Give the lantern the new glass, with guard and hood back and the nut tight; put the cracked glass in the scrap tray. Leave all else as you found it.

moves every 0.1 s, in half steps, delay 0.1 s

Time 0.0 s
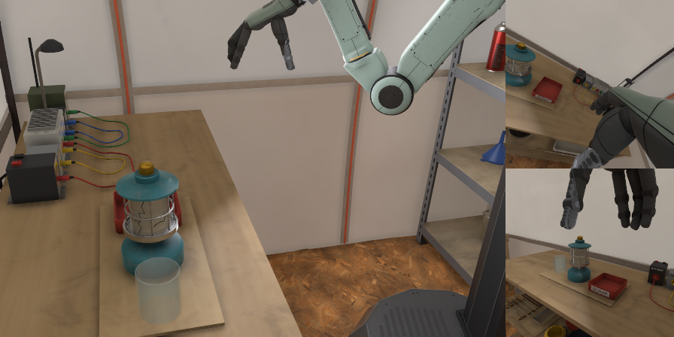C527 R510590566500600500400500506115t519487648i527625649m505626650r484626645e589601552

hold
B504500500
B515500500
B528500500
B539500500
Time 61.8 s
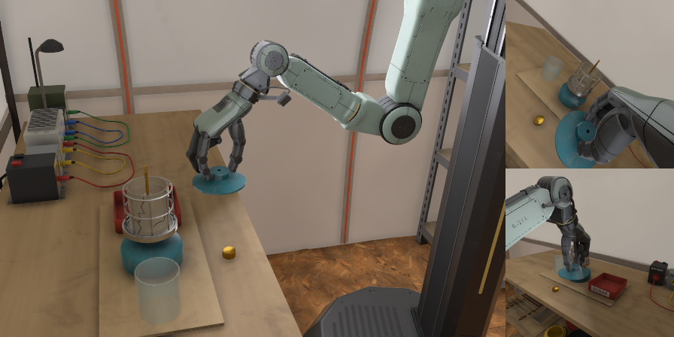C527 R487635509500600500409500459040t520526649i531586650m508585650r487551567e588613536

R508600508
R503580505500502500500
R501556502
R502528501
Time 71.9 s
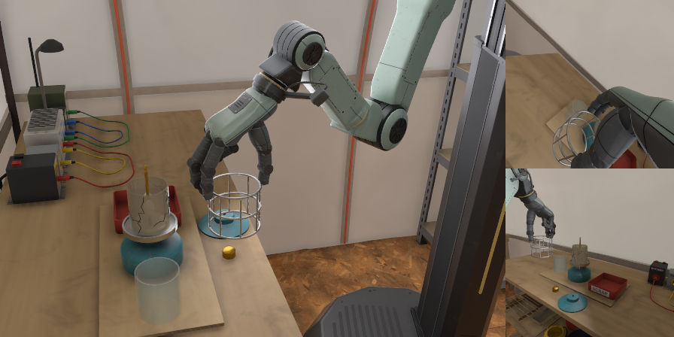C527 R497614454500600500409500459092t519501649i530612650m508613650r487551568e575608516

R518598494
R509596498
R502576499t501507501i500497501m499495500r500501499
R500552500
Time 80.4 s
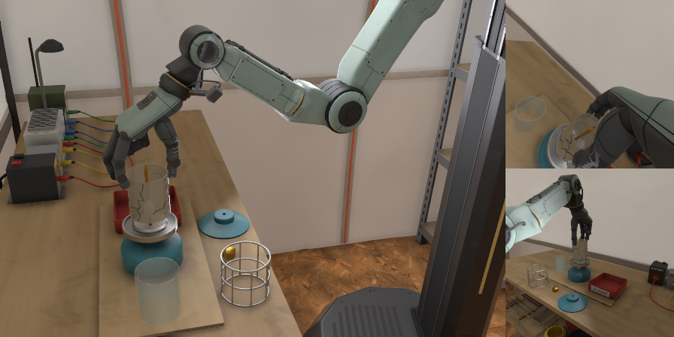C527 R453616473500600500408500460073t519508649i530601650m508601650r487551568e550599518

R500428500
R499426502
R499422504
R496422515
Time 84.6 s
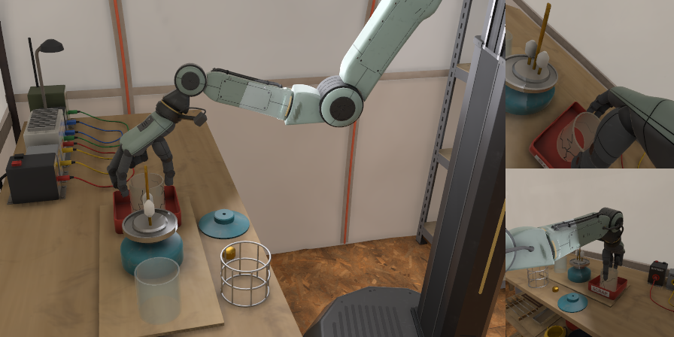C527 R443648517500600500408500460088t519501649i531609650m508609650r487550571e554603537

Rr500500505
Rr500500503
Rr500500502
hold
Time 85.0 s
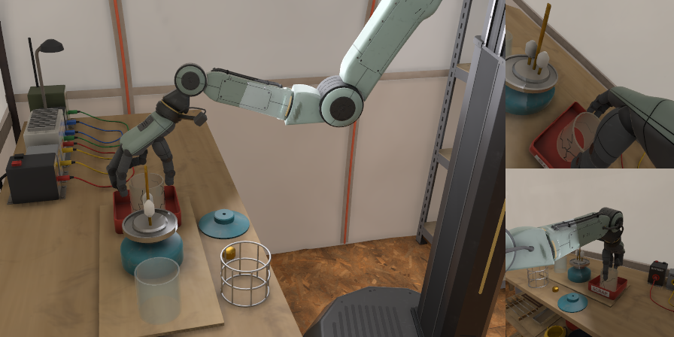C527 R443648517500600500408500460090t519501649i531610650m508611650r487548579e554603537

R500496500
R500478500
R501456498
R503432490
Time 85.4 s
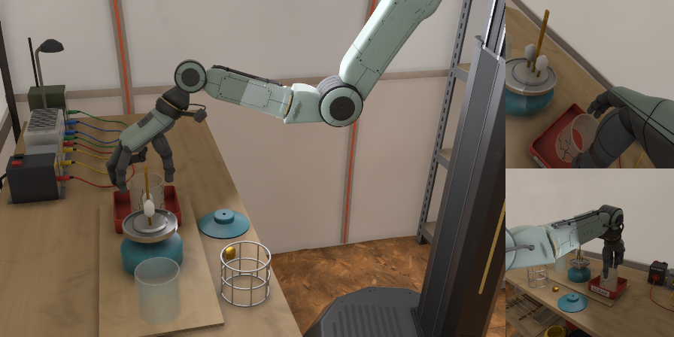C527 R443644517500600500408500460090t519501649i531610650m508611650r487548579e553603537

R506416479
R510422455
R516440430
R521462412
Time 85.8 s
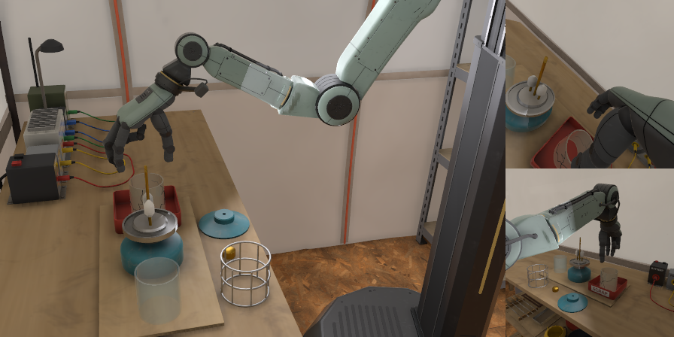C527 R445628509499600500408500460090t519501649i531610650m508611650r487548579e551601534

R523478405
R522486400
R522488400
R524488401
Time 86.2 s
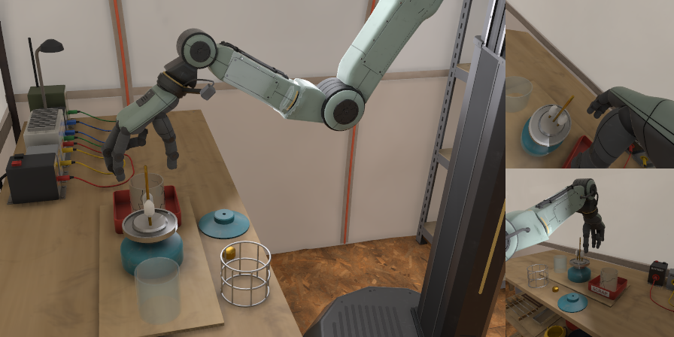C527 R450623488500600500408500460090t519501649i531610650m508611650r487548579e551601526

R524486401
R524486401
R524488401
R524488401
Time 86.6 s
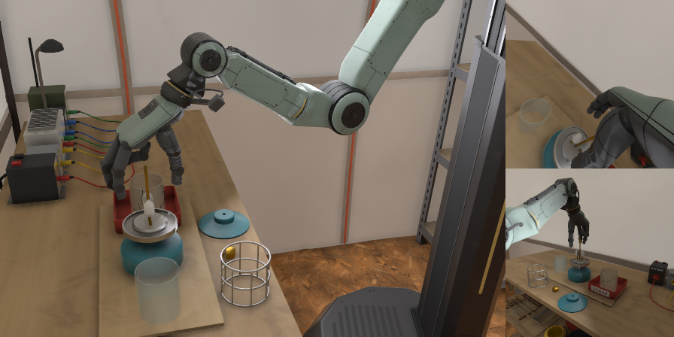C527 R455620466500600500408500460090t519501649i531610650m508611650r487548579e551599517

R523492403
R522510407
R520530416
R516556438
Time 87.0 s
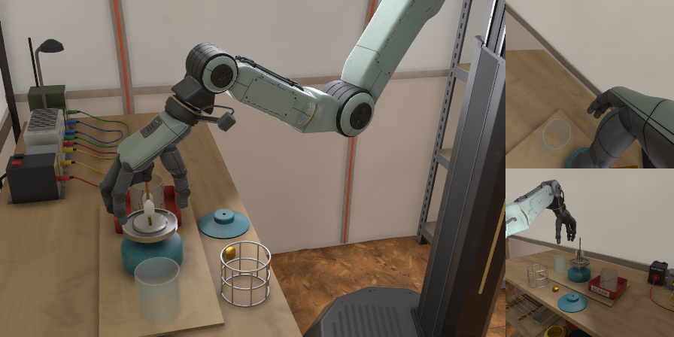C527 R460621444500600500408500460090t519501649i531610650m508611650r487548579e551596506

R511574459
R505572481
R501552496
R500528500
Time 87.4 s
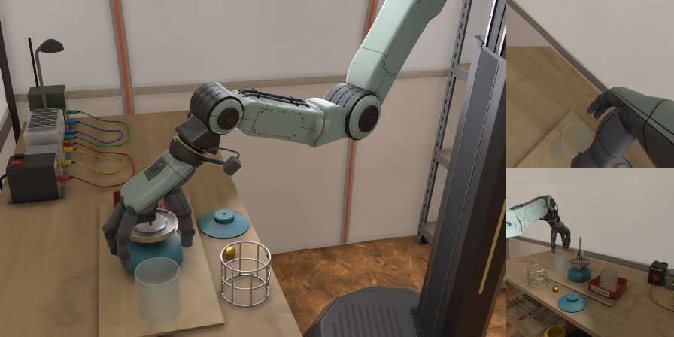C527 R462635436500600501408500460090t519501649i531610650m508611650r487548579e554596503

hold
hold
R499500502
hold
hold
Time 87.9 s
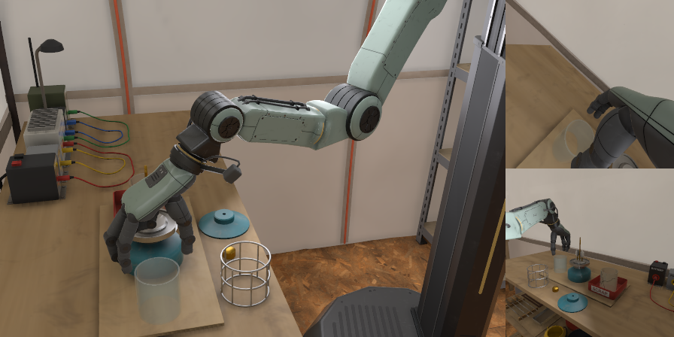C527 R462637436500600500408500460090t519501649i531610650m508611650r487548579e555597504

hold
R502514501
R501528502500498500500
R499534502
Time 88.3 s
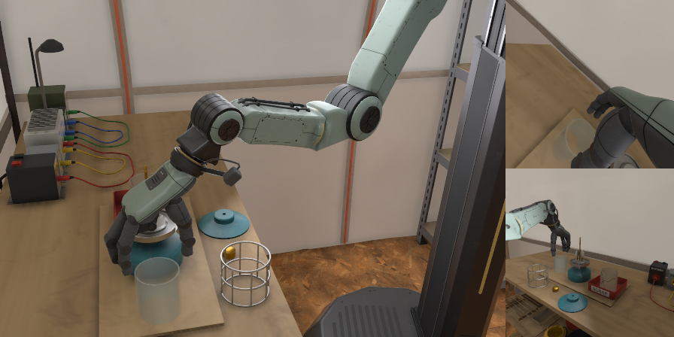C527 R462640436500600500409500460090t519501649i531610650m508611650r487548579e555597504

R500534500
R500534500
R500528500
R500516500
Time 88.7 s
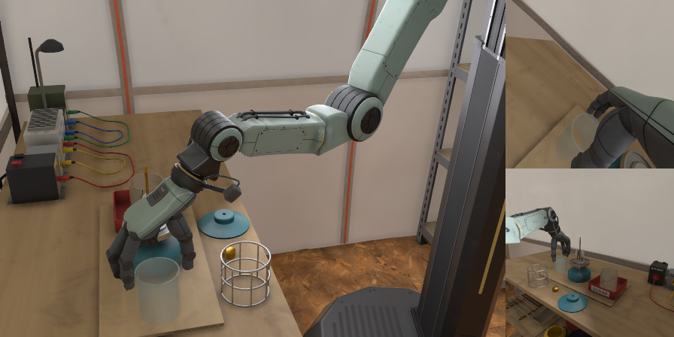C527 R462647436500600500409500459090t519501649i531610650m508611650r487548579e556597505

hold
hold
Rt501499499m500498500
Rt501502499i500497499m500495500
Rt500506500i500493500m500491500
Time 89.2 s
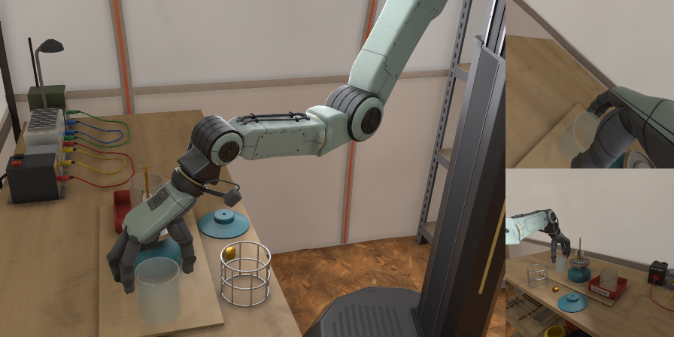C527 R462649436500600500409500459090t519501649i531610650m508610650r487548579e556598505

Rt500509500i500491500m500490500
Rt500511500i500494500m500495500
Rt500504500i500496500m500501500
Rt500501500i500499500m500499500
Rt500505500i500497500m500495499r500500498
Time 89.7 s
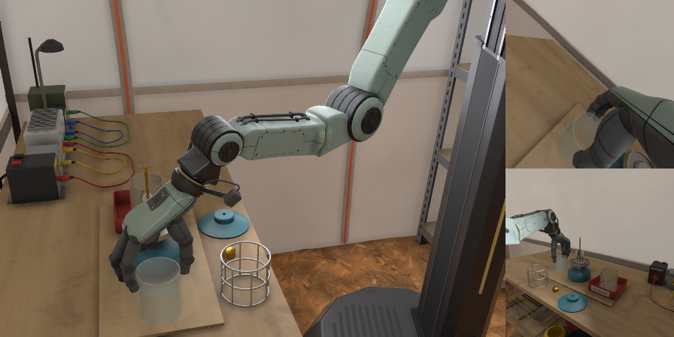C527 R462649436500600500409500459075t519508649i531602650m508603650r487548579e556598505

Rt501509500i499495500m500493499r500500496
Rt500510500
Rt500511500i499494500m500494500r500500496
Rr500500497
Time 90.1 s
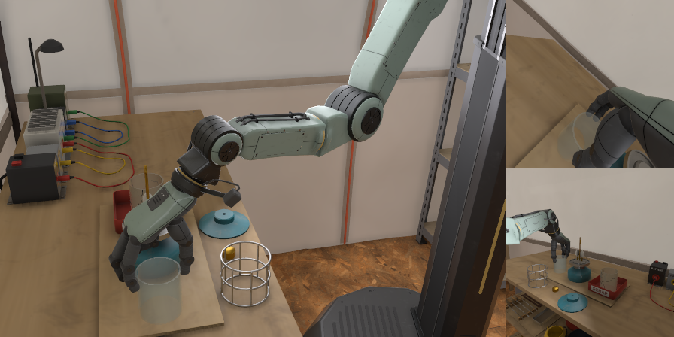C527 R462649436500600500409500459073t519508649i531601650m508601649r487549576e556598505

Rr500500497
Ri500495500r500501497
hold
R500496500r500501497
